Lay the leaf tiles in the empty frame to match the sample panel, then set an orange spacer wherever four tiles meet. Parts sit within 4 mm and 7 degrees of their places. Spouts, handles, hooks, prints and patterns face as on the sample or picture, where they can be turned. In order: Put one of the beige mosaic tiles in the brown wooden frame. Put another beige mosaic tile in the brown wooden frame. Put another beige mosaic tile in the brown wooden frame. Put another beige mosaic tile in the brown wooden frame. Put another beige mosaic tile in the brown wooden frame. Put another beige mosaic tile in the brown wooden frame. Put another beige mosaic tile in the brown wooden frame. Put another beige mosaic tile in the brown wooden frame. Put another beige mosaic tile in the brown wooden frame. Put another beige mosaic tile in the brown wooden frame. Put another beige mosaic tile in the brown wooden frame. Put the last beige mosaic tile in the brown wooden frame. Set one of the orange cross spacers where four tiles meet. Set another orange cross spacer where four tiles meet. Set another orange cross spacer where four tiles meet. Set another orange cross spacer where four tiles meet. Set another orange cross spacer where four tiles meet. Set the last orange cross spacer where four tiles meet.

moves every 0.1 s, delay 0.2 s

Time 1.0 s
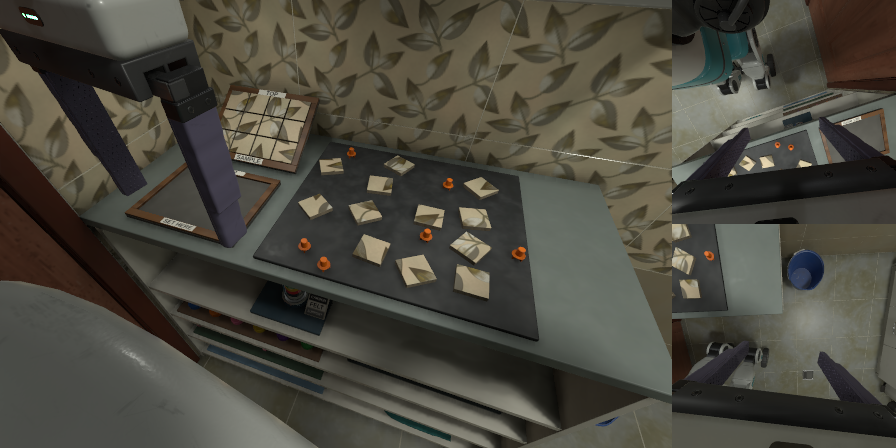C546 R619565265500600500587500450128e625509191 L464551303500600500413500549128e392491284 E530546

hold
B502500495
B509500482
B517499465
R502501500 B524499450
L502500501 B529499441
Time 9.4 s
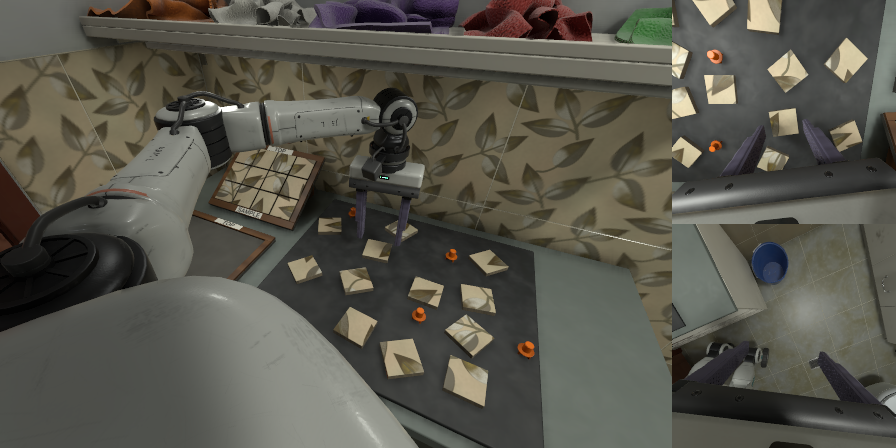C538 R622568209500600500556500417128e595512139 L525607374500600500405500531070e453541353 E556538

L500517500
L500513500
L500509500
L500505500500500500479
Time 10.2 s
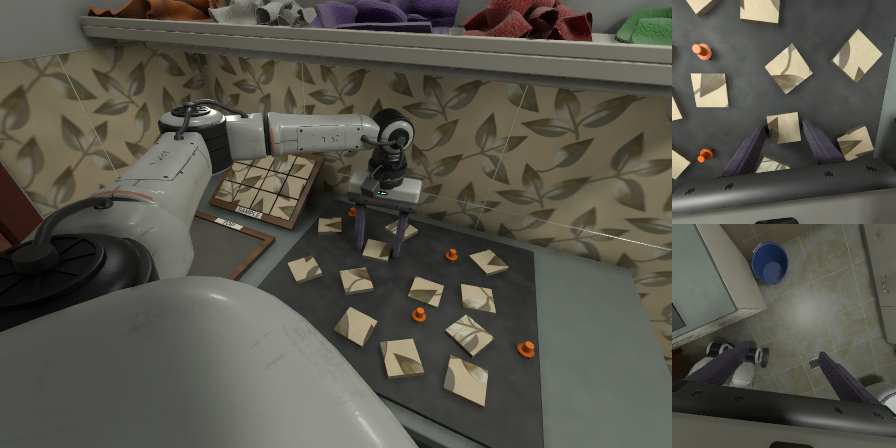C538 R622568208500600500556500417128e595512139 L525615374500600500405500531070e453544352 E556538

hold
hold
hold
hold
L500492500
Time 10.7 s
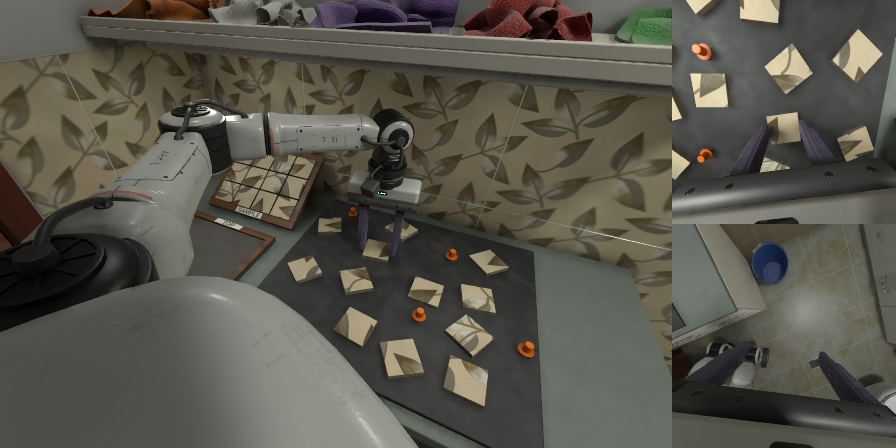C538 R622568208500600500556500417128e595512139 L525615374500600500405500531055e453544352 E556538

L499485500500500500492
L497482501500498500500
L494483501500495500500
L489486502500490500500
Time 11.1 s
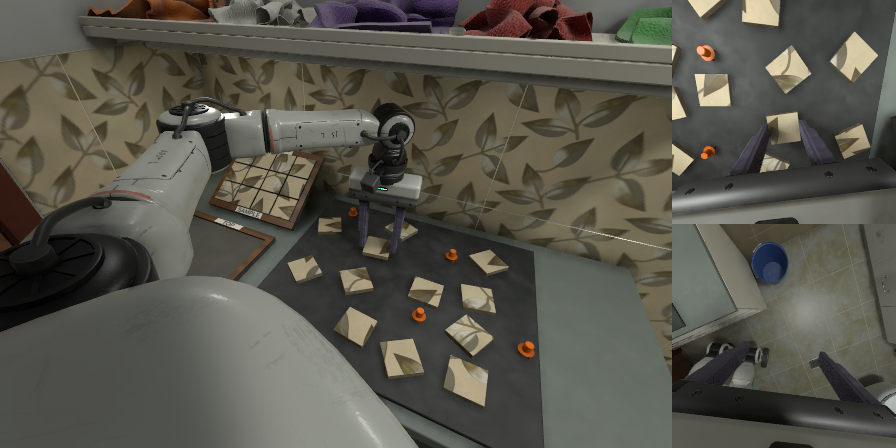C538 R622568208500600500556500417128e595512139 L524612374500600500405500531055e452543352 E556538

L484490503500486500500
L480495503500484501500
L479499504500482501500
L479500504500482500500
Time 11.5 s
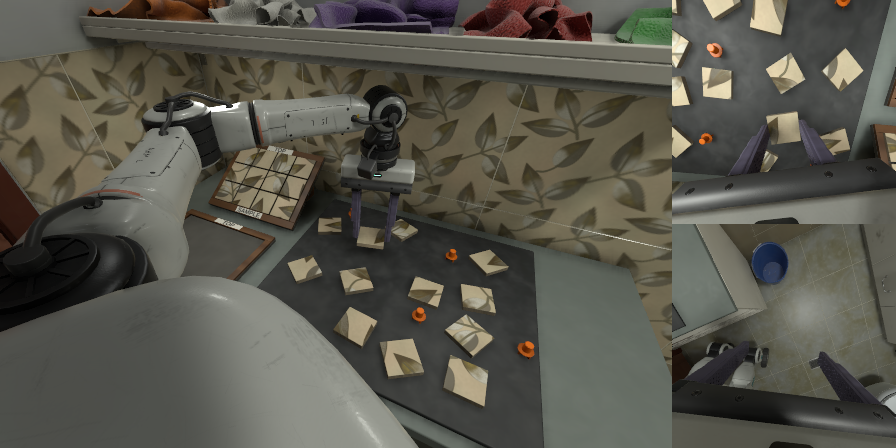C538 R622568208500600500556500417128e595512139 L520606375500600501401500517055e448541352 E556538

L479500504500482500500
L480500504500482500500
L480500504500482500500
L479500504500482500500
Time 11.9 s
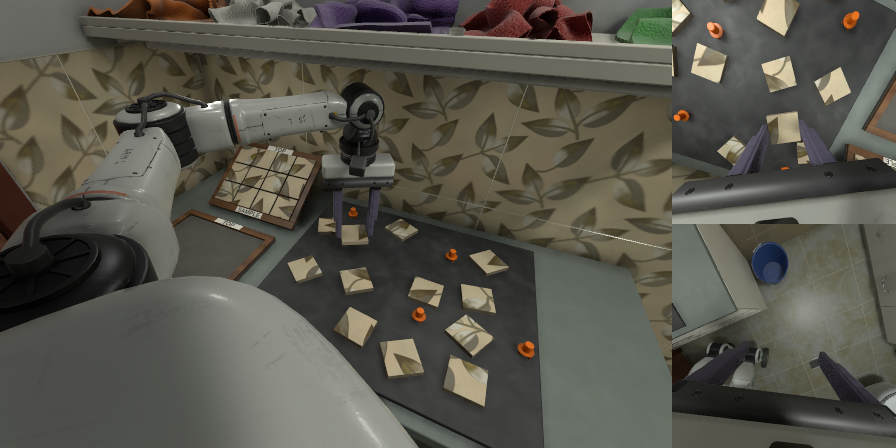C538 R622568208500600500556500417128e595512139 L510606377499600501401500489055e440541350 E556538

L478500504500482500500
L479500504500482500500
L479500504499482500500
L479500504499482500500
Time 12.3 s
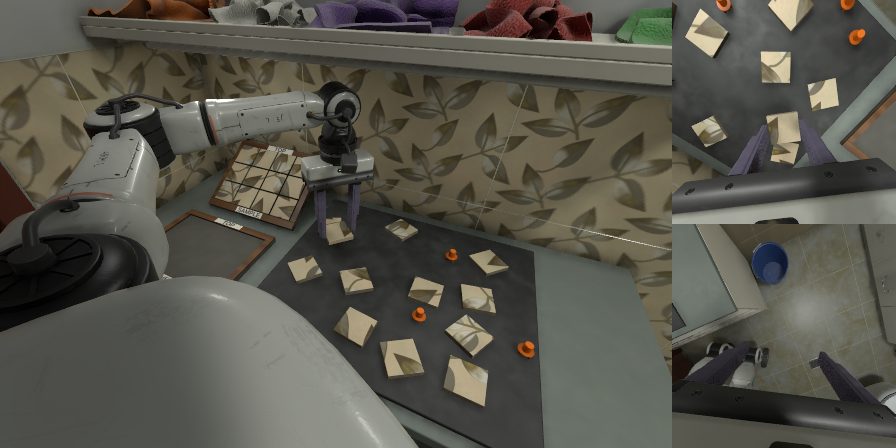C538 R622568208500600500556500417128e595512139 L501606378500600501408500461055e433541347 E556538

L479500504500482501500
L479499504501483501500
L479499504500483500500
L479500504500482500500
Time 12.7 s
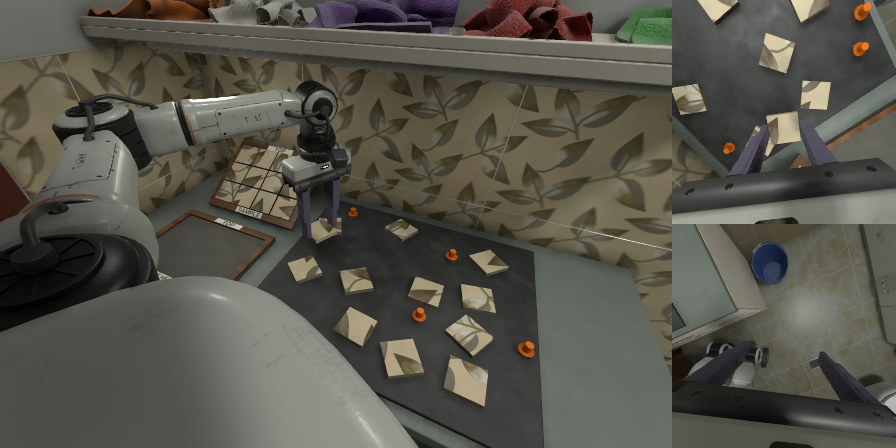C538 R622568208500600500556500417128e595512139 L491606380499600500422499437055e426540344 E556538

L479500504500482500500
L479500503500482500500
L479500504500482500500
L479500504500482500500
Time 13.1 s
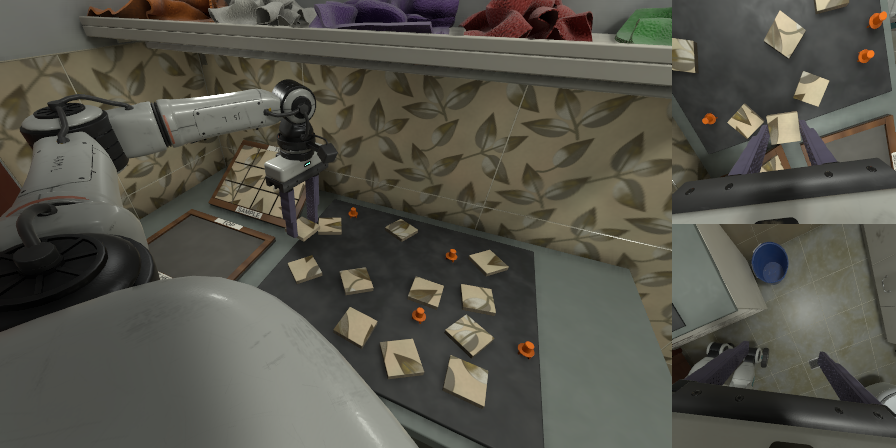C538 R622568208500600500556500417128e595512139 L482606382499600500443499418055e420539340 E556538

L479499504500482500500e488502492
L480499504500482500500
L479500504500482500500
L479500504500482501500
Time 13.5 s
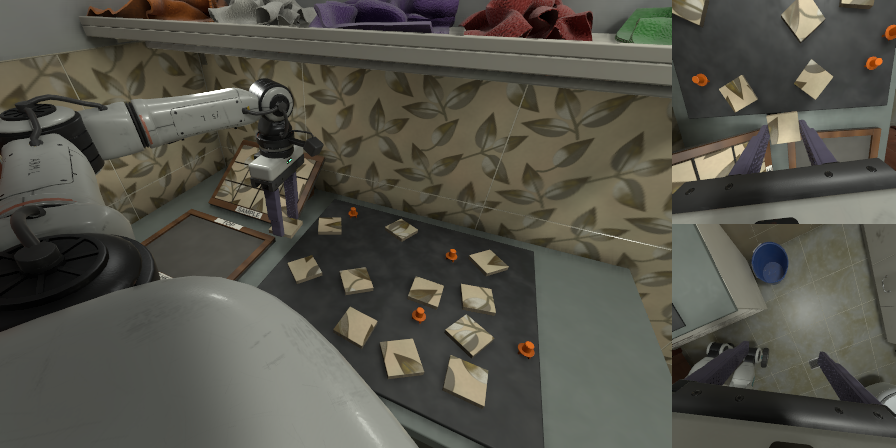C538 R622567208500600500556500417128e595512140 L472605384500600499468499405055e415539336 E556538

L479500504500482501500
L479500504501482500500
L479500504501482500500
L479500504500482500500e492502493
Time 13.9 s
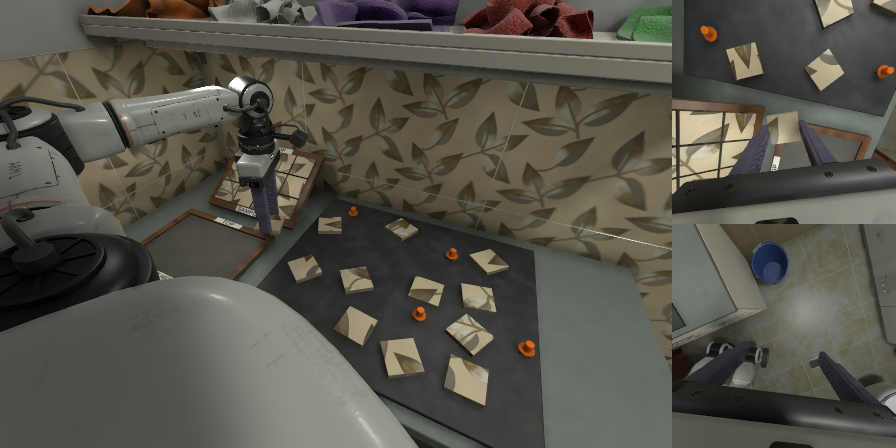C538 R622567208500600500556500417128e595512140 L463605385499600499496499400055e411538332 E556538

L479500504500483500500e493503493
L479500504500483500500
L479499504500482500500
L479499504500482500500
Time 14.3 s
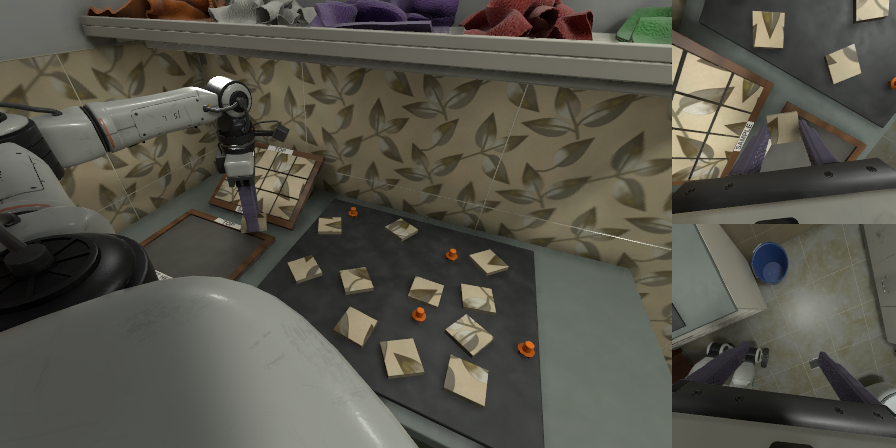C538 R622567209500600500556500417128e595512139 L454606387500600500523500403055e407539328 E556538

L479500504500482501500
L479500504500482501500
L479499504500482500500
L480499504500482500500e495502494
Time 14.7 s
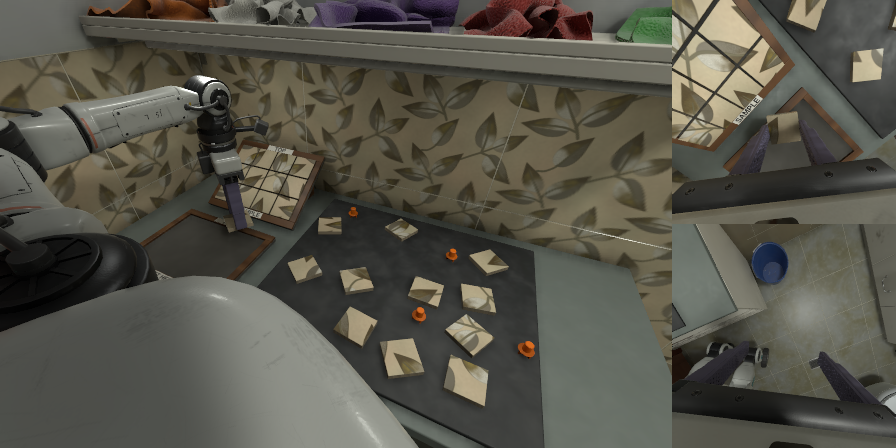C538 R622567208500600500556500417128e595512140 L444606389500600499550500413055e405538325 E556538

L479500504500482500500e496503495
L479503504500482500500
L479506504501482500500
L480505504501483501500
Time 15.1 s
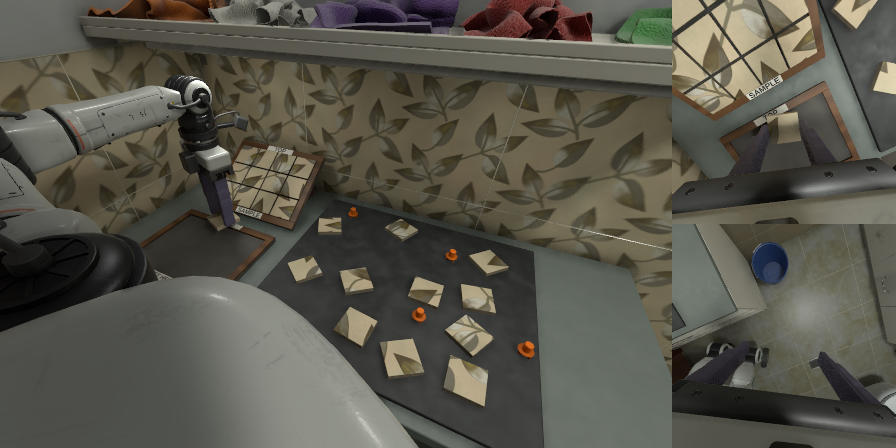C538 R622567209500600500556500417128e595512139 L435606391500600499572499431055e403538323 E556538

L482503503500485501500
L487504502500489500500
L493505502500494500500
L497503501500497500500
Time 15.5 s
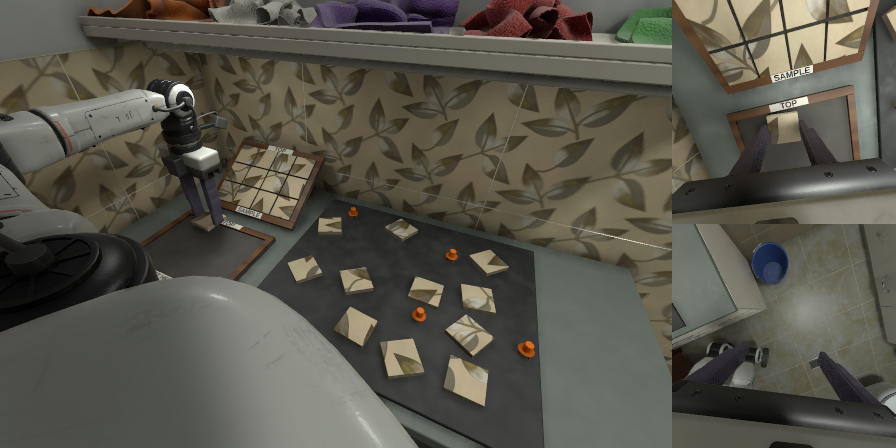C538 R622567208500600500556500417128e595512139 L426608392500600499588500452055e402538322 E556538

hold
hold
hold
L500506499
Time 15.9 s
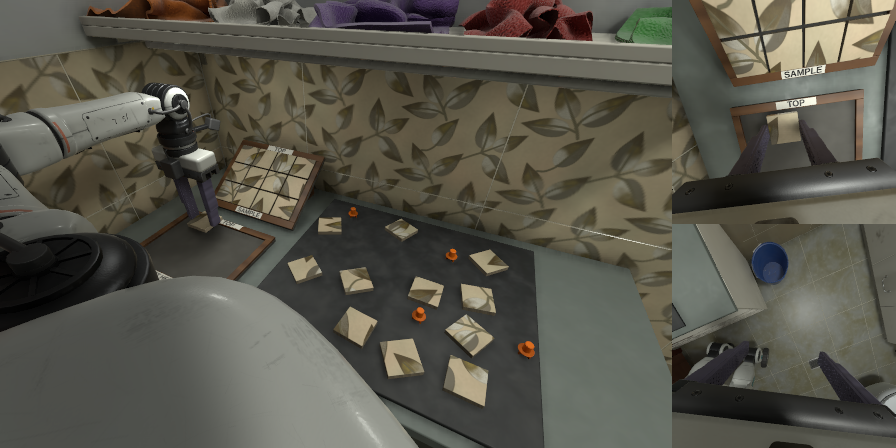C538 R622567208500600500556500417128e595512139 L424609393500600499591500458055e401538321 E556538

L500512499500501500500
L500512499
L500509500
L500506501
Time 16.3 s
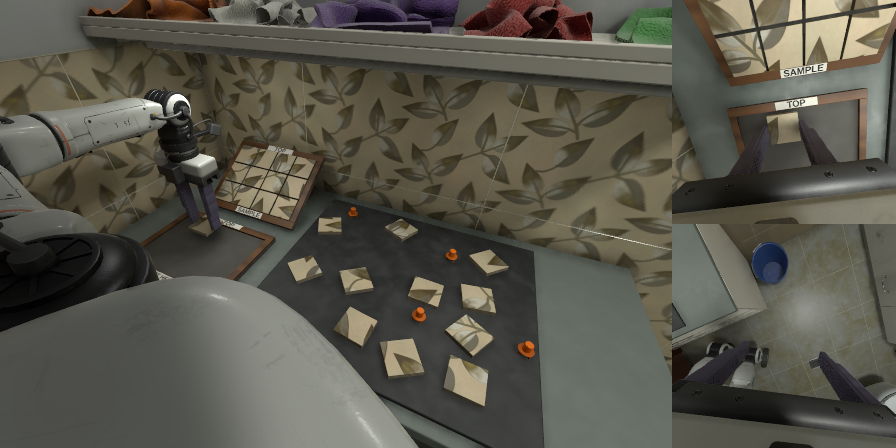C538 R622567208500600500556500417128e595512139 L424612392500600499590500457055e401538321 E556538

L501504501
L501502501e500505501
L500501500500500500515e500504500
hold
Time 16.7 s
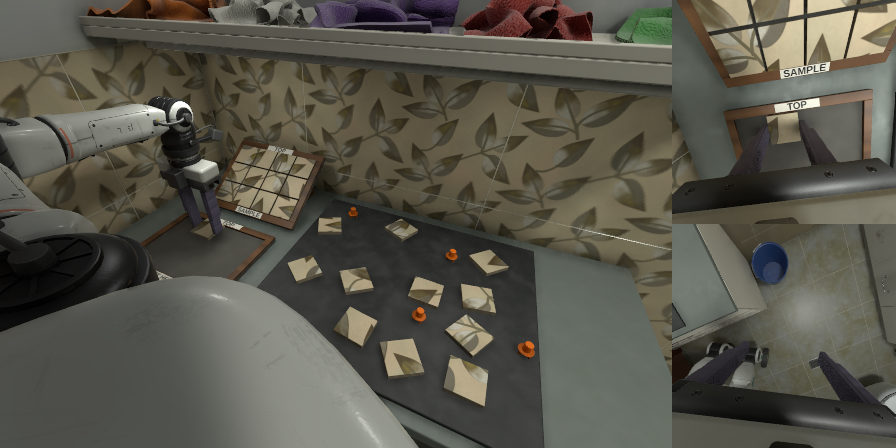C538 R622567208500600500556500417128e595512139 L424615393500600499590500457055e402538322 E556538

hold
hold
hold
hold
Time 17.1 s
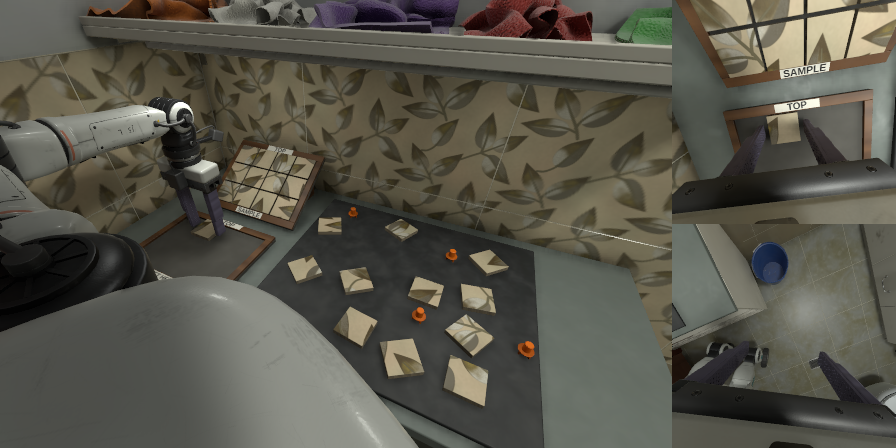C538 R622567209500600500556500417128e595512140 L424615393500600499590500457070e402539322 E556538

L500493500
L501485500
L506482498500499500500
L515484497500497500500
L529489495500495500500
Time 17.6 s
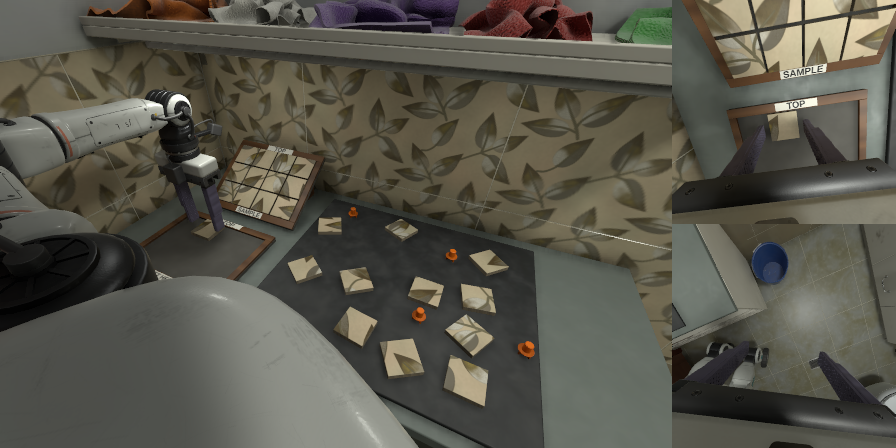C538 R622567208500600500556500417128e595512140 L424611393500600500590500457070e401539322 E556538

L541494493500493500500
L548498493500492500500
L551500495500491500500e514504518
L552500498499490500500
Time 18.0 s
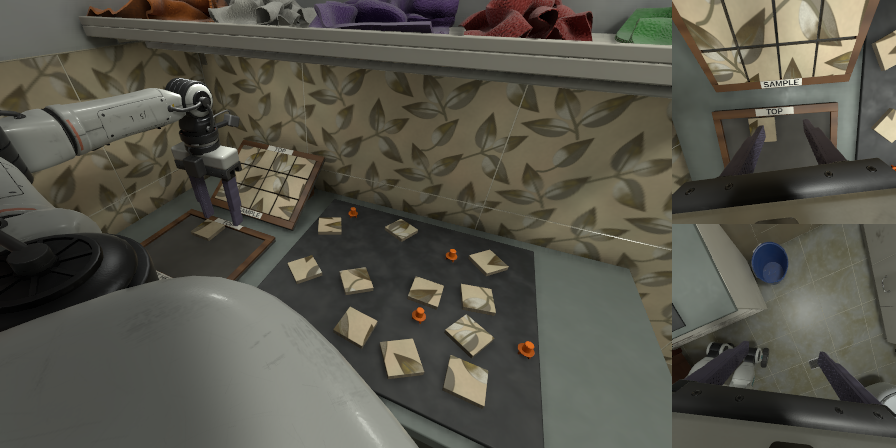C538 R622567208500600500556500417128e595512140 L439607390500600500594500465070e403538323 E556538

L552500500500491499500
L552501501500491499500
L552500504500491500500
L552500507500491500500
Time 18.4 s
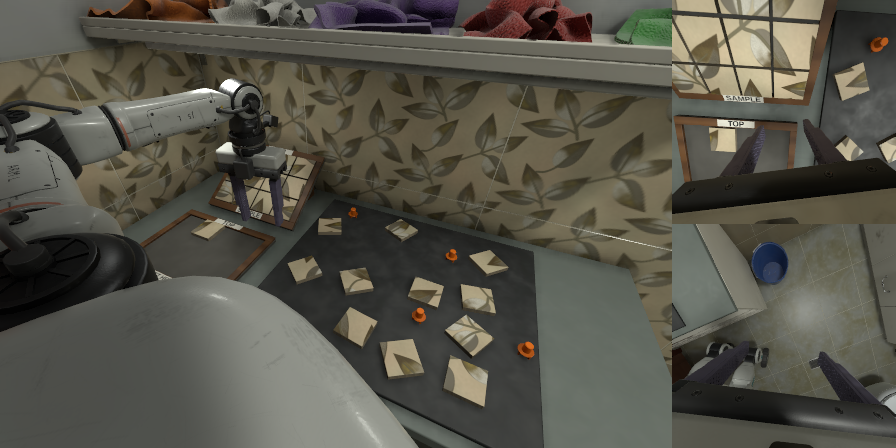C538 R622568209500600500556500417128e595512139 L462607389500600500598500479070e411539332 E556538

L551501508500491500500
L548503509500491499500
L544505510501492499500
L532506509501494500500
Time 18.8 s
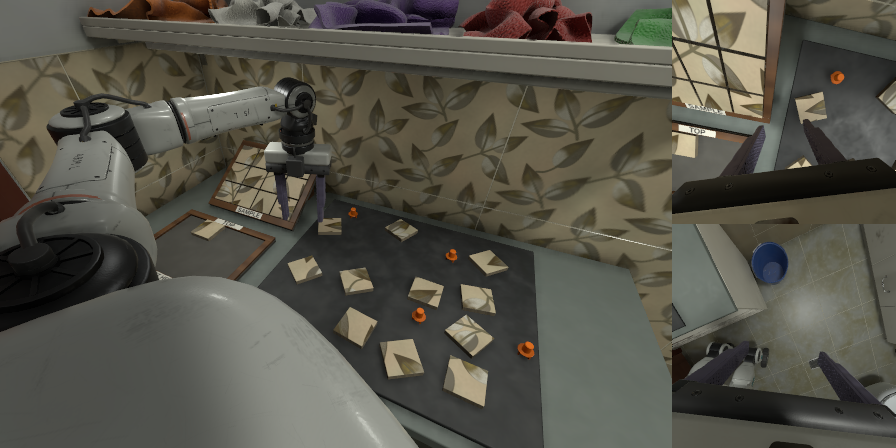C538 R622568208500600500556500417128e595512139 L485607393500600499600500493070e426540343 E556538

L519505506500497500500
L508503503
hold
hold
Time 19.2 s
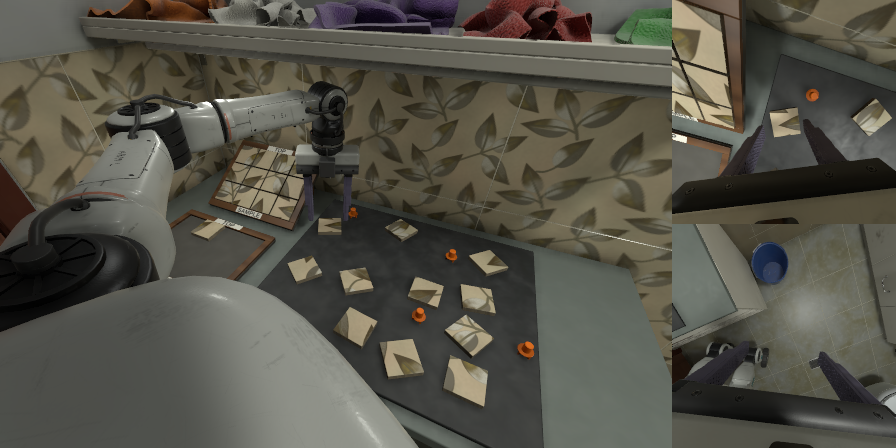C538 R622568208500600500556500417128e595512139 L497610396500600499600500500070e439542349 E556538

hold
L500500500
L500503500
L501509501
L501512501
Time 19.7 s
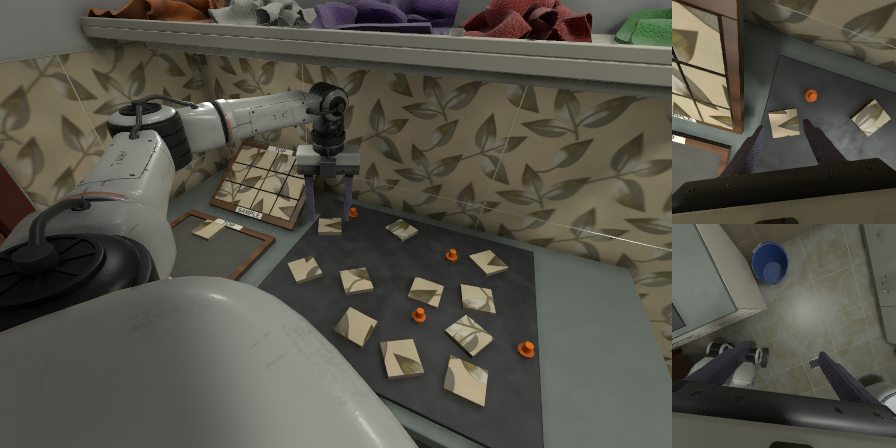C538 R622568208500600500556500417128e595512139 L497610396500600500600500500070e439542349 E556538

L500511500
L500507500
L500504500
L500503500501500500479
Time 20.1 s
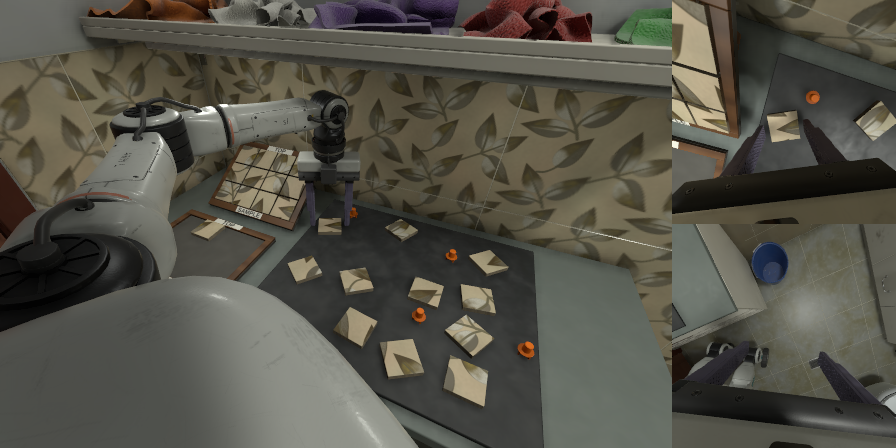C538 R622568208500600500556500417128e595512139 L498614396500600499600500500070e439543349 E556538

hold
L500501500
hold
hold
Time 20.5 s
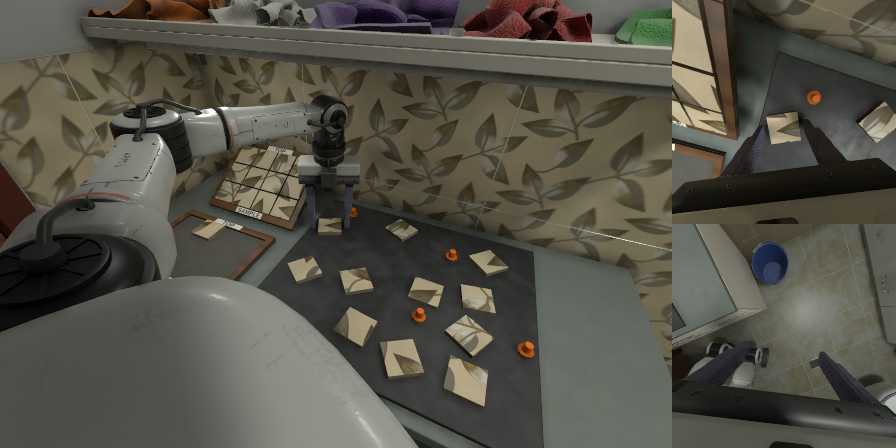C538 R622568208500600500556500417128e595512139 L498615396500600500600500500065e439543349 E556538

hold
L500500500500500500492
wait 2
L500493500
L499485499
L494482496500501500500
